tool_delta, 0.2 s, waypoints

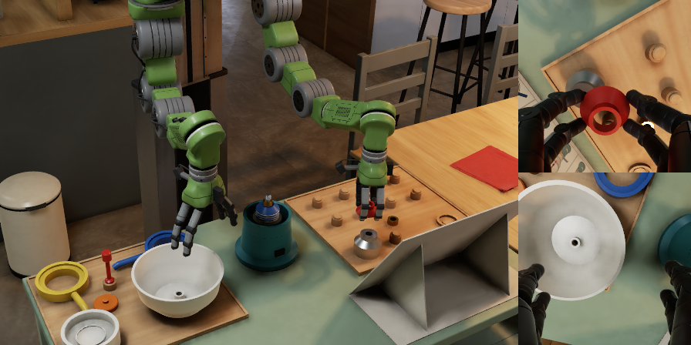R -102 961 1291, 0 100 0, 66 0 75, 126, tips 18 -74 147, 18 74 147, -18 74 147, -18 -74 147. L 292 1028 1487, 1 100 -1, -1 1 100, 44, tips 19 30 146, 18 -30 147, -18 -28 146, -18 30 146. Base. Camera 1144, 1 53 85, 100 -2 0

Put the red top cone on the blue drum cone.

R500500500500500500500r500500500 L552493479499501500485t500495499i500507499m500506499r500493499 B500500500
